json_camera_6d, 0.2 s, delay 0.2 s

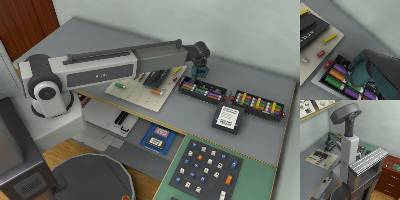R 231 -100 1423, -19 84 50, 46 -37 81, 0, tips 15 34 122, 16 65 122, 7 32 70, -8 28 64, -17 31 56. Base. Camera 1030, -2 -68 -73
{"arm": {"position": [0.231, -0.100, 1.423], "rotation": [-0.866, -0.386, 0.318, 0.461, -0.373, 0.805], "gripper": 0.000, "thumb": [0.015, 0.034, 0.122], "index": [0.016, 0.065, 0.122], "middle": [0.007, 0.032, 0.070], "ring": [-0.008, 0.028, 0.064], "little": [-0.017, 0.031, 0.056]}, "base": [0.000, 0.000, 0.000]}

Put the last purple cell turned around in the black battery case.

{"arm": {"position": [0.255, -0.109, 1.406], "rotation": [-0.824, -0.410, 0.392, 0.563, -0.517, 0.645], "gripper": 0.006, "thumb": [0.015, 0.029, 0.122], "index": [0.015, 0.067, 0.122], "middle": [0.007, 0.033, 0.080], "ring": [-0.009, 0.029, 0.072], "little": [-0.017, 0.031, 0.065]}, "base": [0.000, 0.000, 0.000]}
